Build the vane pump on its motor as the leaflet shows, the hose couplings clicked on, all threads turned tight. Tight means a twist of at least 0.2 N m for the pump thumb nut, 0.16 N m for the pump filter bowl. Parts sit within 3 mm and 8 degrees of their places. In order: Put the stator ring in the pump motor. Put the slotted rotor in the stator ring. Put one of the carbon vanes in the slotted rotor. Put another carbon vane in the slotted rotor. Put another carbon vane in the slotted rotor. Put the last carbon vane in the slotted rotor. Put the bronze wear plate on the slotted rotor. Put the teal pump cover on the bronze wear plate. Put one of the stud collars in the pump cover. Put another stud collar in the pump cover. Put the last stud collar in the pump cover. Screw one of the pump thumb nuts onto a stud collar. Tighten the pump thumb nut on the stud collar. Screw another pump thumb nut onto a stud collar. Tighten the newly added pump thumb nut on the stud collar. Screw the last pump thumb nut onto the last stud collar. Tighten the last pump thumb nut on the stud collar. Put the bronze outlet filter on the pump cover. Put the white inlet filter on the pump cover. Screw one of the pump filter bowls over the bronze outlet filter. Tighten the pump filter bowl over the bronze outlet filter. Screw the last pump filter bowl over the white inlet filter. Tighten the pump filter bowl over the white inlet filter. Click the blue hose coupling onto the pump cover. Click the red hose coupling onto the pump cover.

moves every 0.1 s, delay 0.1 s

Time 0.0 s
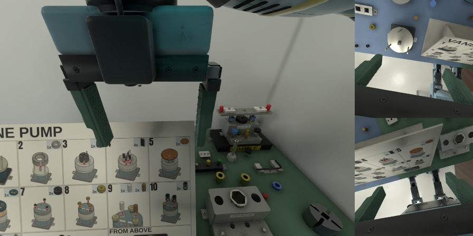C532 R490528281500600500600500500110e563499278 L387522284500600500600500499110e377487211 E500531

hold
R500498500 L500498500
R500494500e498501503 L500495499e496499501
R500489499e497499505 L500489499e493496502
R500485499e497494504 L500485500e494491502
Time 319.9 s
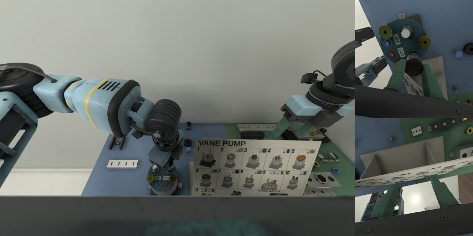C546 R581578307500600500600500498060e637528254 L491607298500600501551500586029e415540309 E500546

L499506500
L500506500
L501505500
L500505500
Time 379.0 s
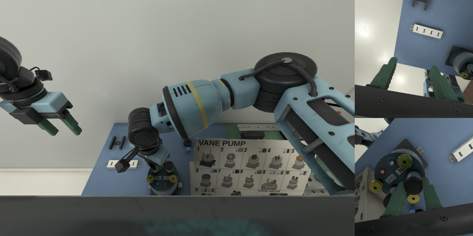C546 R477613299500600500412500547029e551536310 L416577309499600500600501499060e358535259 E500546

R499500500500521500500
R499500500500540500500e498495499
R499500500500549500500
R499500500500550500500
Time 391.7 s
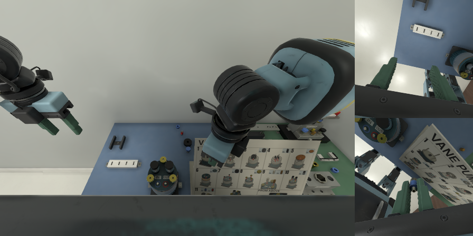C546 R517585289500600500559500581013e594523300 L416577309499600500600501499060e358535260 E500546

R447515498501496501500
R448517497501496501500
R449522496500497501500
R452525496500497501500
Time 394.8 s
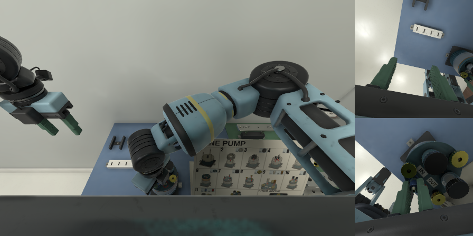C546 R480617286500600500551500586013e551540310 L416577309499600500600501499060e358535259 E500546

R500508501
R500510501
R500512501
R500514501
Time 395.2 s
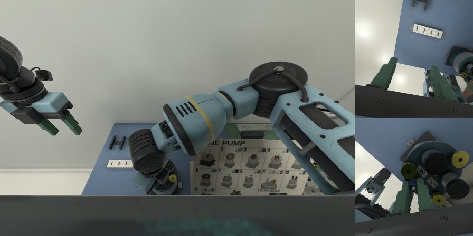C546 R480618287499600500551500586013e551541310 L416577309499600500600501499060e358535260 E500546

hold
hold
hold
hold
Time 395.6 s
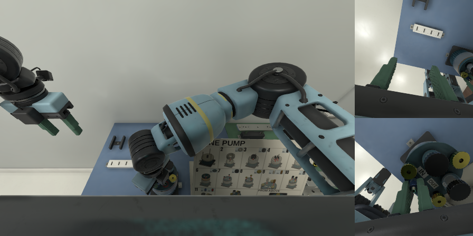C546 R480618287499600500551500586013e551541310 L416577309499600500600501499060e358535260 E500546

R500513500
R500515500
hold
hold
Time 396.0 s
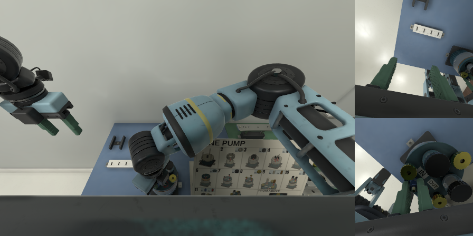C546 R480619287499600501551500586013e550542310 L416577309499600500600501499060e358535260 E500546

R500506500
R500500500
R500499500
hold
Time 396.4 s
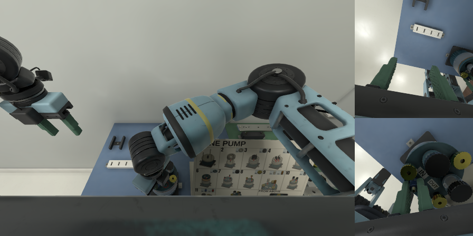C546 R480619286499600500551500586013e551542310 L416577309499600500600501499060e358535259 E500546

hold
hold
R500500500
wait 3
R500500500500500500510
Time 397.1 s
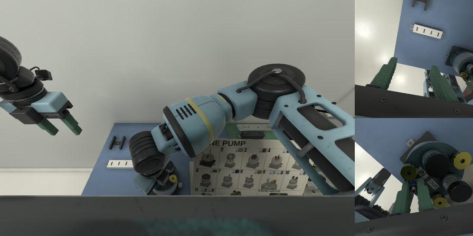C546 R480619286499600500551500586013e551542310 L416577309499600500600501499060e358535259 E500546

R500500500500500500509
R500499500
R500486500
R501470501
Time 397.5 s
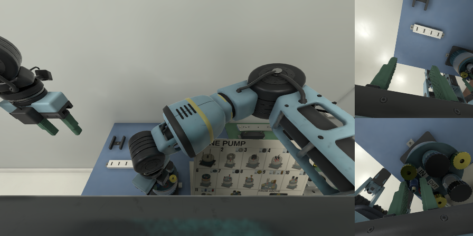C546 R480616286499600501551500586022e551540310 L416577309499600500600501499060e358535259 E500546

R503461509500501500500
R506461519500503500500
R511474533500504501500
R514491544500504501508
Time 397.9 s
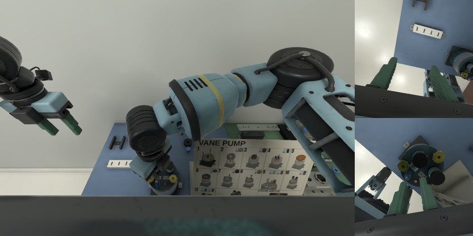C546 R483601295499600501554500584022e559533310 L416577309499600500600501499060e358535260 E500546

R516503550501505501500e524503501
R516510551501505501500e521506501
R516514550501505501500e518510500
R515516548501505501500e514512500
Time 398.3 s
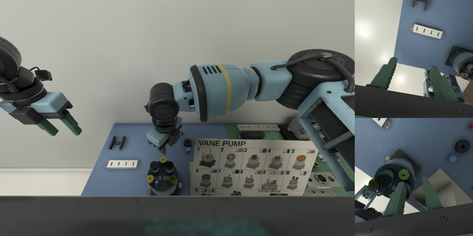C546 R489604313497600502559500581030e566534310 L416577309499600500600501499060e358535259 E500546

R515518548502505501500e510513500
R516521548502504501500e507516501
R515522546501504502500e504516501
R514524545501505501500
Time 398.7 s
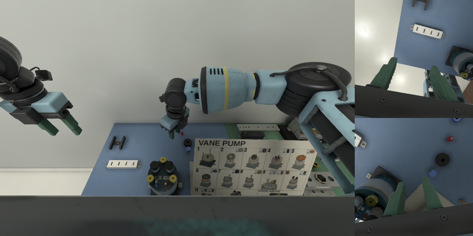C546 R497613337495600503565501576030e571542310 L416577309499600500600501499060e358535259 E500546

R514526545502505501500
R513528543502505501500
R512533539501505501500
R510538534501505501500
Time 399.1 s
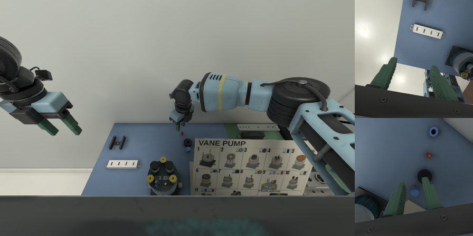C546 R503625356494600505571500571030e568552310 L416577309499600500600501499060e358535259 E500546

R507539524502504501500e486523498
R502537512502502501500e488520498
R500524504
hold
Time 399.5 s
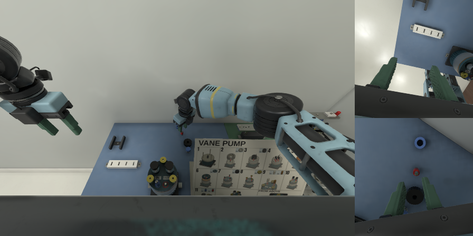C546 R505640363493600507573500568030e563561309 L416577309499600500600501499060e358535259 E500546

R500500501501501500500
hold
hold
R499505505
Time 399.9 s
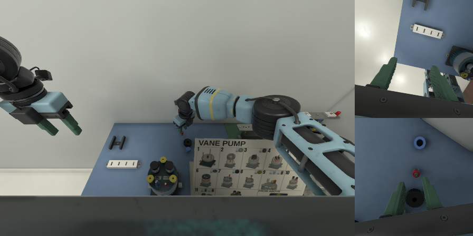C546 R505641363493599508574500567030e563561309 L416577309499600500600501499060e358535259 E500546

R498512509
R498521506
R499526503
R500520500
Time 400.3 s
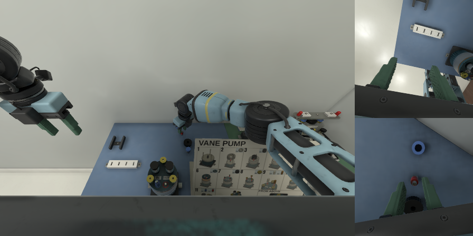C546 R505649366493600507574500567030e557567308 L416577309499600500600501499060e358535259 E500546

R500509500500500500500
R500502500
hold
R500501500
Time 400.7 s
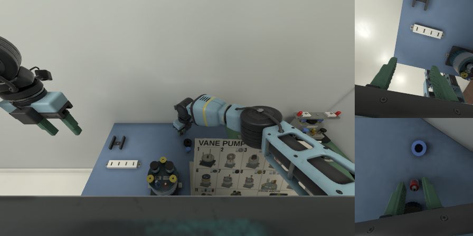C546 R505651366493600507574500567030e556569308 L416577309499600500600501499060e358535259 E500546

R500500500500500500470
hold
R500500500
hold
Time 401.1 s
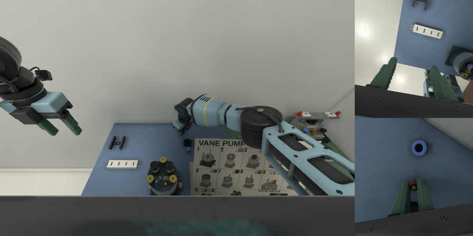C546 R505651366493600507574500567013e556569307 L416577309499600500600501499060e358535259 E500546

hold
hold
R499485499500498500500
R497469497500495500500
R492459490500491500500e514472506
